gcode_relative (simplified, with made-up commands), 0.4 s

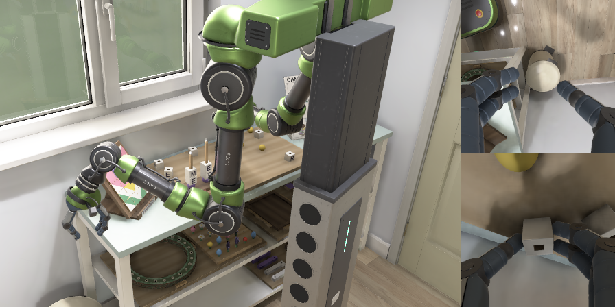R 647 -453 44, 33 17 -93, -47 88 0, 29, tips 0 -23 146, 12 23 146, -12 23 146. L 386 450 201, 0 1 -100, 39 92 1, 43, tips 0 31 145, 12 -30 146, -12 -30 146. Base. Camera -581 1053 1075, 54 -68 -49, -78 -63 3

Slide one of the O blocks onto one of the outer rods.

T1 G91 G1 X-2.1 Y3.9 Z16.9 A0.0 B0.1 C1.0 S11.2
T1 M100 (thumb) 0.0 14.9 -6.6
T1 M100 (index) 0.0 -12.1 -4.9
T1 M100 (middle) 0.0 -13.0 -4.8
T2 G91 G1 X0.0 Y0.0 Z0.0 A0.0 B0.0 C0.0 S43.5
